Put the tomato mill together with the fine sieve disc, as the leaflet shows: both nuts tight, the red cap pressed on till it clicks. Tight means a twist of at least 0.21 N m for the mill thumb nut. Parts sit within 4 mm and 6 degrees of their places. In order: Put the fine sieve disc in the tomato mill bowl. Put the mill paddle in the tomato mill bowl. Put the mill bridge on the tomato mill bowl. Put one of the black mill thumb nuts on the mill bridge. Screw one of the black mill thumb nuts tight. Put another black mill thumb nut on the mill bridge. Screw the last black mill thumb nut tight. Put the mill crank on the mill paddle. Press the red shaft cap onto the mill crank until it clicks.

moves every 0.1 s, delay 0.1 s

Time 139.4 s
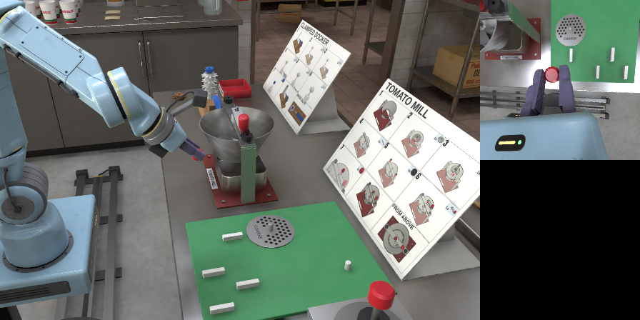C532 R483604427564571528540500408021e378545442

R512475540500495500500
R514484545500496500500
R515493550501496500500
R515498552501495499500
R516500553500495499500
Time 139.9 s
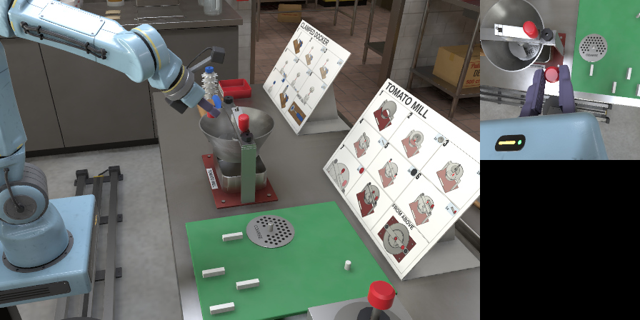C532 R489594451562571534548500412021e378545444

R516500553500495500500
R516500552500495500500
R515502552500495500500
R513508547500496500500
R512514540501496500500
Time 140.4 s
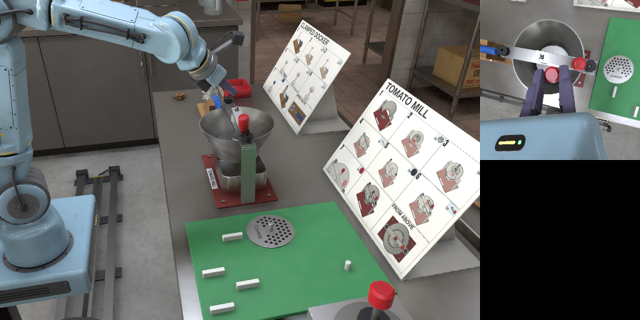C532 R498595480558571539555500417021e387545451

R509521530
R505524518500498499500
R501520508
R501513502
R500507500
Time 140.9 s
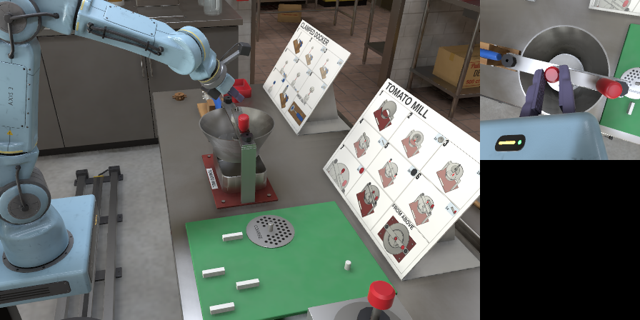C532 R501605491557571541558500419021e394547457

hold
hold
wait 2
R501501500
R501503500501500499500
R501505500
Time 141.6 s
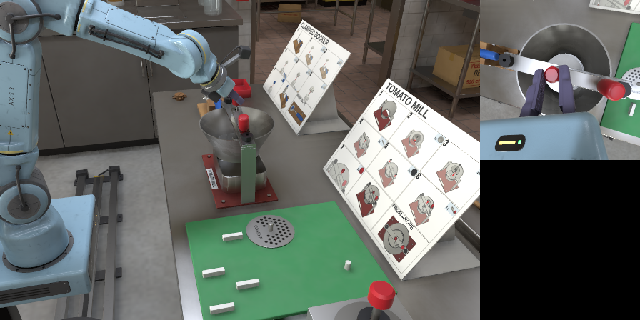C532 R501607491557571541558500419021e395547457

R500505500
R500506500
R500506500
R500506500
R500506500
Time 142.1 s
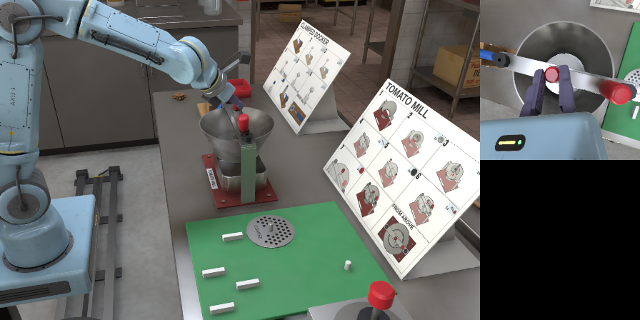C532 R501610491558570542558500419021e396548457

R500506500
R500507500
R500508499
R500510499
R500510500
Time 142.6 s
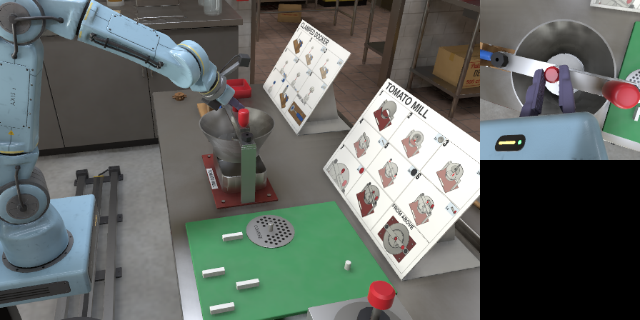C532 R501611491559569542558500419021e396548457

hold
hold
R500504500
R500500499
R500498499
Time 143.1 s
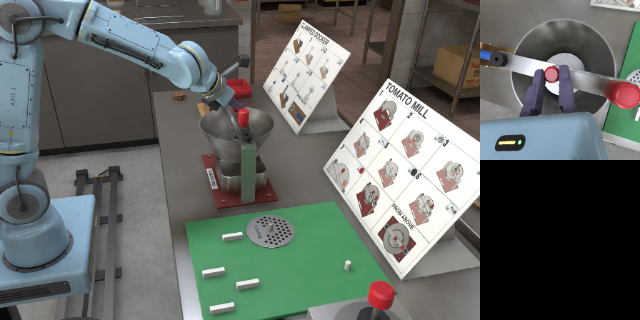C532 R501611491558569542558501419021e396548457

hold
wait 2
R499499500
R499500500500500500515
hold
hold
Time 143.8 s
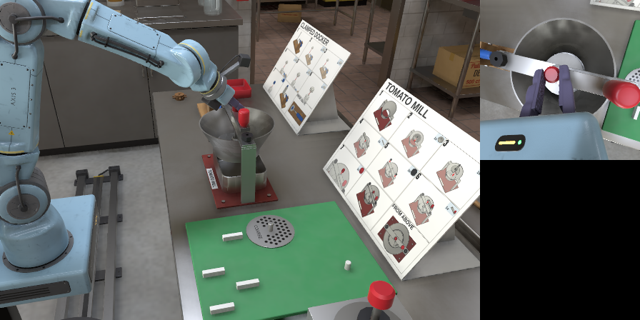C532 R501611491558570542558500419022e396548457

R500501500
hold
R500499499
R499496498
R497488496
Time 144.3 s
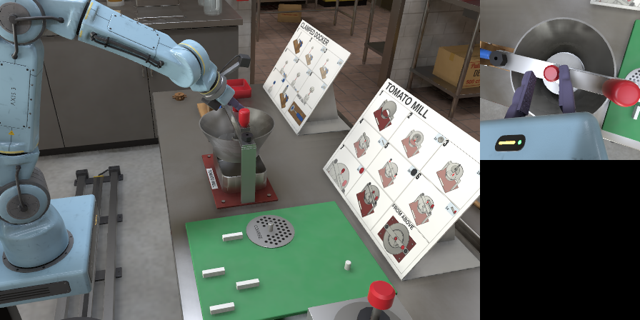C532 R501611491558570542559500419036e396548457

R493479494500500500504
R488468491
R485461489500500500508
R483459487
R484463487500500500504
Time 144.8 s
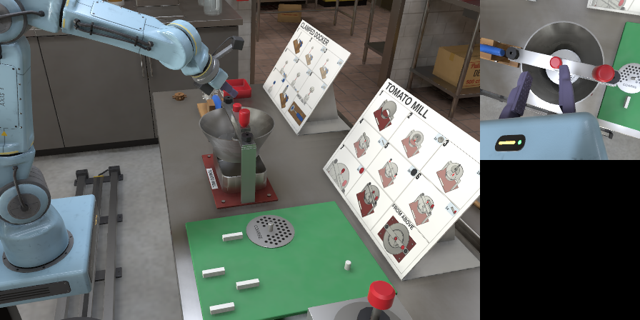C532 R496598487558570542559500419046e388546453

R487472490
R491481494
R496491498
hold
hold
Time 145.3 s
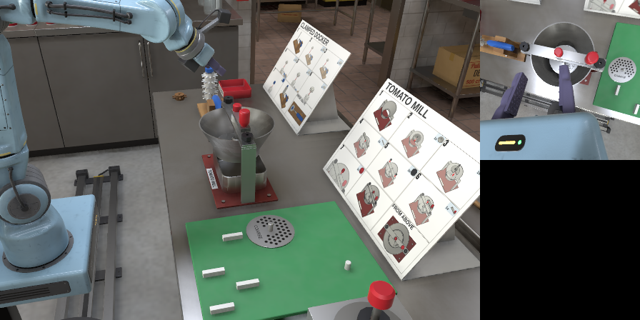C532 R490584483558570542559500419050e380545448

hold
hold
hold
hold
hold
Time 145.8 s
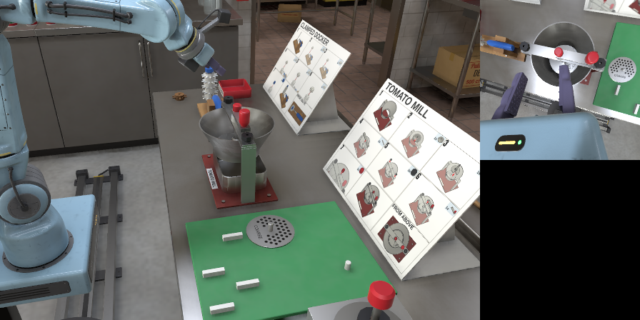C532 R490584483558570542559500419050e381545448

hold
hold
hold
hold
hold
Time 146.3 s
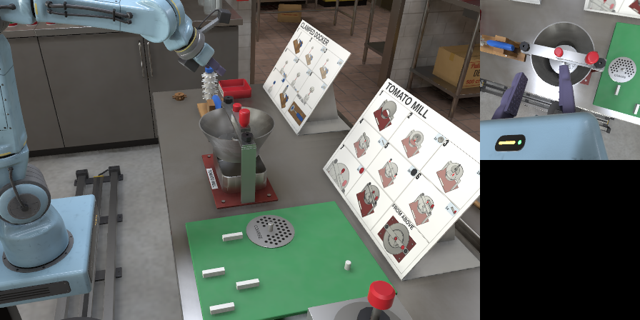C532 R490584483558570542559500419050e381545448

done
